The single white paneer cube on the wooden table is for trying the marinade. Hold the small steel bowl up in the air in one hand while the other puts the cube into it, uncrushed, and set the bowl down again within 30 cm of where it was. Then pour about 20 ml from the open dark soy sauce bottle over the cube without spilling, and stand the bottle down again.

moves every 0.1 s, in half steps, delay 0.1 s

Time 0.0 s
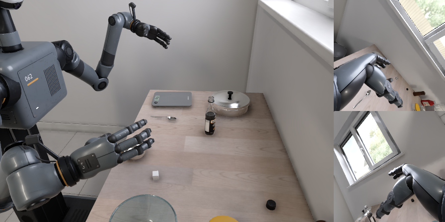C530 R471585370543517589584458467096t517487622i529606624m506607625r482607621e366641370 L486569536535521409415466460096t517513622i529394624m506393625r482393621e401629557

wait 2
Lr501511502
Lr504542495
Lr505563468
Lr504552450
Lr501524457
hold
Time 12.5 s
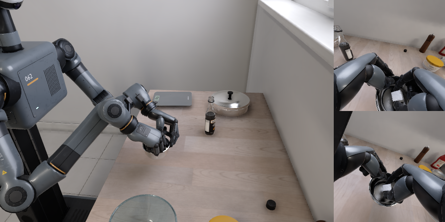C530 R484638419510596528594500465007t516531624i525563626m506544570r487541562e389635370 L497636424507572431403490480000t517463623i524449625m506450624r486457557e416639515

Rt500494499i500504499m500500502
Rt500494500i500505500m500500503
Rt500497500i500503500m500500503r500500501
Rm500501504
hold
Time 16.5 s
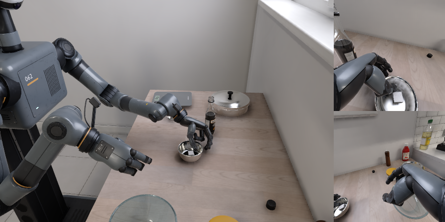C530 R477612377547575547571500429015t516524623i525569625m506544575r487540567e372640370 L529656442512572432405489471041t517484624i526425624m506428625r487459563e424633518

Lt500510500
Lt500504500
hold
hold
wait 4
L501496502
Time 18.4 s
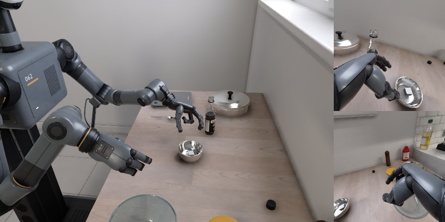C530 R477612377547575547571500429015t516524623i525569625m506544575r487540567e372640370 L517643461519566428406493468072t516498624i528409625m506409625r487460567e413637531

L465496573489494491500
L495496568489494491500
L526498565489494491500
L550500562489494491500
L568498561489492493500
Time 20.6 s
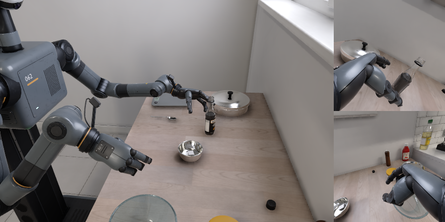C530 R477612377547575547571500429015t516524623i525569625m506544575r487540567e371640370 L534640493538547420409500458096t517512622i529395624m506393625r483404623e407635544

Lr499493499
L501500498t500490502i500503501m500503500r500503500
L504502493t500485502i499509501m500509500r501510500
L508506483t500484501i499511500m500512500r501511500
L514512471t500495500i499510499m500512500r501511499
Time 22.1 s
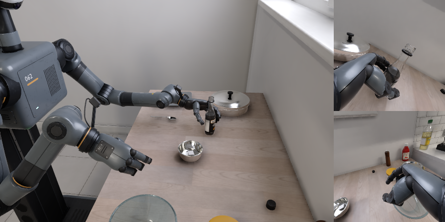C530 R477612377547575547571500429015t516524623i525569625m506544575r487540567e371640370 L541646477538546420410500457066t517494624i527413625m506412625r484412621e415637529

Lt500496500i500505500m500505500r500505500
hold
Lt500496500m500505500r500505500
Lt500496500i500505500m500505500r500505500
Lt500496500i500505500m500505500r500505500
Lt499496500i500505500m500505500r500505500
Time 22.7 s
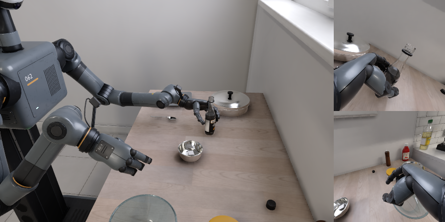C530 R477612377547575547571500429015t516524623i525569625m506544575r487540567e372640370 L541646477538546420410500457052t517489624i527420625m506420625r484420621e415637529

Lt499496500i500505500m500505500r500505500
Lt500496500i500505500m500505500r500505500
Lt500496500i499505500m500506500r500505500
Lt500496500i499506500m500500499r500505500
Lt500499500i499505500r500505500
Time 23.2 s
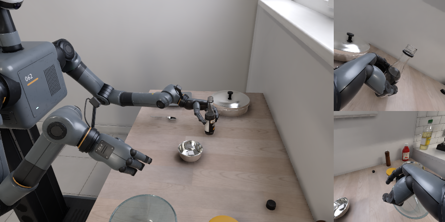C530 R477612377547575547571500429015t516524623i525569625m506544575r487540567e372640370 L541646477538546420410500457042t517484624i526427625m506425625r485427621e415637529

Lt500498500i500501500m500502500r500502500
Lt501486497i500507498m500506499r500502499
Lt502473494i499513496m500509498r500503499
Lt503468491i499517495m500510497r500505499
Lr500504499
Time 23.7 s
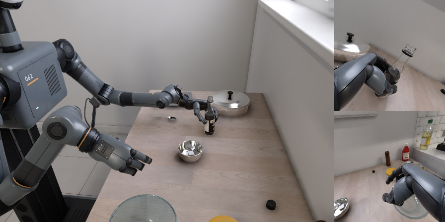C530 R477612377547575547571500429015t516524623i525569625m506544575r487540567e372640370 L541646477538547420410500457038t517482623i526429624m506426624r485428621e415637529

Lt503469491i499518495m500511497
Lr500505499
hold
hold
L500492500
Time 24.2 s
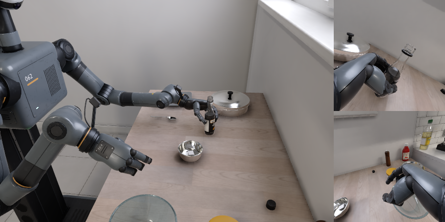C530 R477612377547575547571500429015t516524623i525569625m506544575r487540567e371640370 L541646477538547420410500457037t517481623i526429624m506426624r485428621e415637529

L499486498502500501500
L496478495506504500500
L491476492510508499500
L484478488515510502500
L478482483521514502500
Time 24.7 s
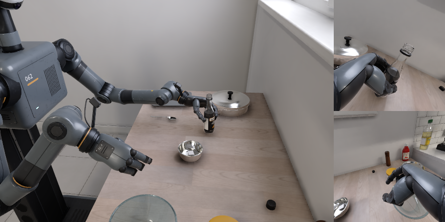C530 R477612377547575547571500429015t516524623i525569625m506544575r487540567e371640370 L540643476535552422408502460037t516481623i526429624m506426624r485429621e416636531

L477488478528516502500
L476494476530518502500
L474494476530520502500
L474494476530520504500
L474494476530518504500e525472520
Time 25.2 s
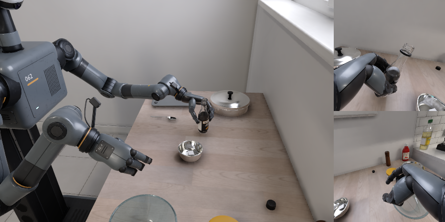C530 R477612377547575547571500429015t516524623i525569625m506544575r487540567e371640370 L533641470522572434403508477037t516481623i526429624m506426624r485429621e420631537

L474494476530518502500
L474494474530520502500
L474496474530520504500
L477496480532516503500
L481498487532512501500
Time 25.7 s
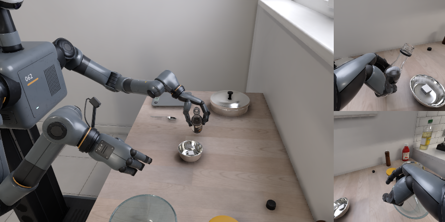C530 R477612377547575547571500429015t516524623i525569625m506544575r487540567e372640370 L525641464509590457400509499037t516481623i526429624m506426624r485429621e428623540

L488500493531510499500
L492504500532506497500
L497506503534504496500
L500508506536502495500
L502510506536500494500
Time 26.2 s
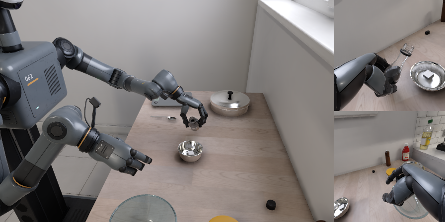C530 R477612377547575547571500429015t516524623i525569625m506544575r487540567e372640370 L523643465510599488401511507037t516481623i526429624m506426624r485429621e433619537

L501512504536500494500
L499512502534500494500
L499514502532500495500
L500512500530500495500
L499510498526500496500
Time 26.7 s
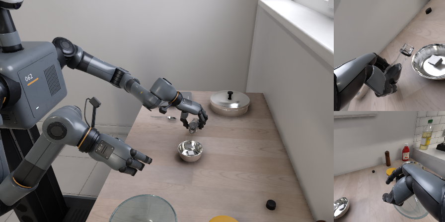C530 R477612377547575547571500429015t516524623i525569625m506544575r487540567e372640370 L524647467515597519401513511037t517481623i526429624m506426624r485429621e438616532

L499510498520500496500
L499506498516500497500t503467491i498519495m500513497e510490491
L498504501510500499500
L498502501506500498500
hold
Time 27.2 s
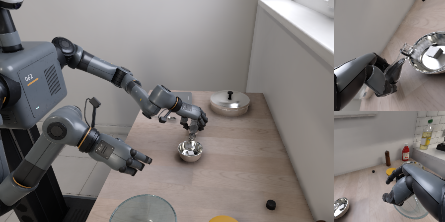C530 R477612377547575547571500429015t516524623i525569625m506544575r487540567e372640370 L524649467517593531402514513037t516482624i526429625m506427625r485430621e440614529

hold
hold
L500498500
hold
hold
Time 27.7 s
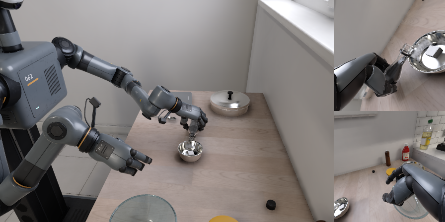C530 R477612377547575547571500429015t516524623i525569625m506544575r487540567e372640370 L524649467517593532402514513037t516482624i526430625m506427625r485430621e440615529

hold
hold
hold
hold
hold
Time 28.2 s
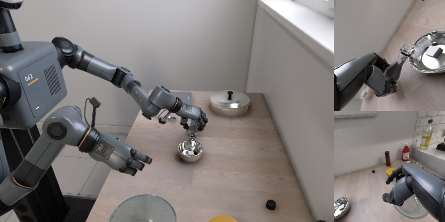C530 R477612377547575547571500429015t516524623i525569625m506544575r487540567e372640370 L524649467517593532402514513037t516482624i526430625m506427625r485430621e440615529

L499498498504500501500
L497498497508500500500
L496498495510500497500
L498496494512500497500
L499494496510500499500
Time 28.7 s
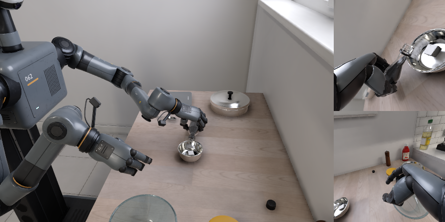C530 R477612377547575547571500429015t516524623i525569625m506544575r487540567e372640370 L523649466518590538402514514037t516482624i526430625m506427625r485430621e441614527

L499492498508500500500
hold
L498496501502500499500
hold
L500496500502500499500
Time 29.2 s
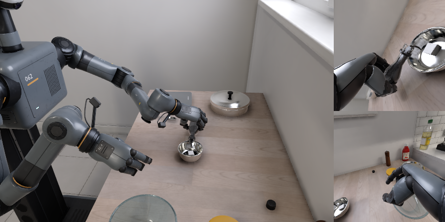C530 R477612377547575547571500429015t516524623i525569625m506544575r487540567e372640370 L523648466519589542402514514037t516482624i526430625m506427625r485430621e441613526

hold
hold
hold
hold
L498496499
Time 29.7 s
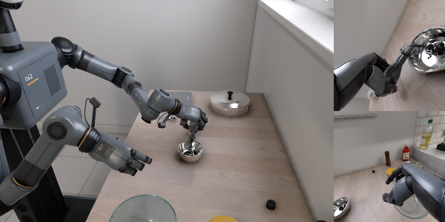C530 R477612377547575547571500429015t516524623i525569625m506544575r487540567e372640370 L523648466519588543402514514037t516482624i526430625m506427625r485430621e441613525

L498496499502500499500
hold
L500498500
hold
hold
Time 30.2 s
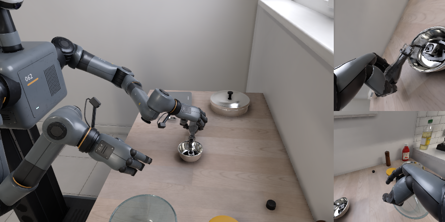C530 R477612377547575547571500429015t516524623i525569625m506544575r487540567e372640370 L523647466519588544402514514037t516482624i526430625m506427625r485430621e442613525

L500496500502500499500
hold
hold
hold
hold
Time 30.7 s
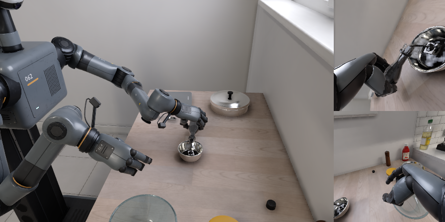C530 R477612377547575547571500429015t516524623i525569625m506544575r487540567e372640370 L523647466519588544402514515037t516482624i526430625m506427625r485430621e442613525

L498496499
L498496499502500499500
hold
hold
hold
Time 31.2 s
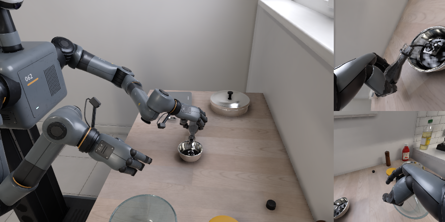C530 R477612377547575547571500429015t516524623i525569625m506544575r487540567e372640370 L523647466519587545402514515037t516482624i526430625m506427625r485430621e442613525

L501502502496500501500
L501506502490500503500
L499510502482500503500
L498510501478500502500
L498502501482500501500
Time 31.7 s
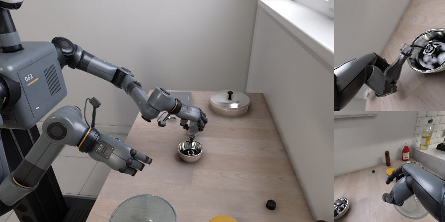C530 R477612377547575547571500429015t516524623i525569625m506544575r487540567e372640370 L523649466517592534402514513037t516482624i526430625m506427625r485430621e440615528

L500492500484500503500
L500484500480500504500
L498478501472500504500
L498478499466500506500
L498478499466500506500e488504522
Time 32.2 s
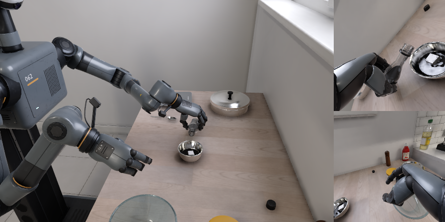C530 R477612377547575547571500429015t516524623i525569625m506544575r487540567e372640370 L523646465514598515401513511037t516482624i526430625m506427625r485430621e438616531

L499482496466500506500e488504522
L498484494464500506500
L498486494464500506500
L498486494466498506500
L501488496466496504500
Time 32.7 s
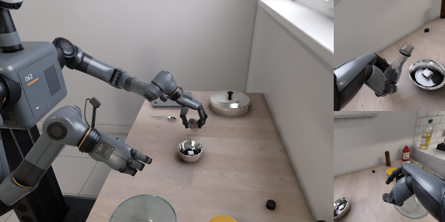C530 R477612377547575547571500429015t516524623i525569625m506544575r487540567e372640370 L523642462508597479401509506037t516482624i526430625m506427625r485430621e432620537

L506492500465494502500
L514496511467490501500
L520498519468486499500t503466490i498520495
L526500526470482498500
L528502529472480498500
